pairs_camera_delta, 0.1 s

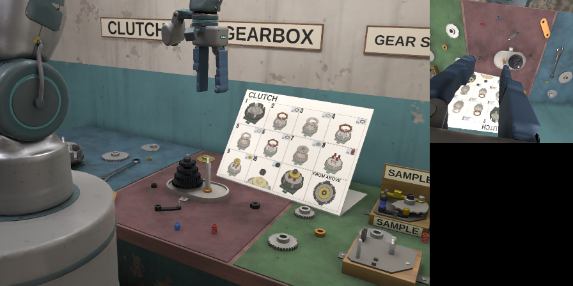R -28 -141 1047, -3 95 30, -73 -22 65, 50. Base. Camera 497, 2 -96 -29

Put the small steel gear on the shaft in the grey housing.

position x=+55 y=+28 z=-2 rotation rx=+0.8 ry=-5.9 rz=-1.1 grip=-17 | base forward=+0 left=+0 turn_left=+0.0
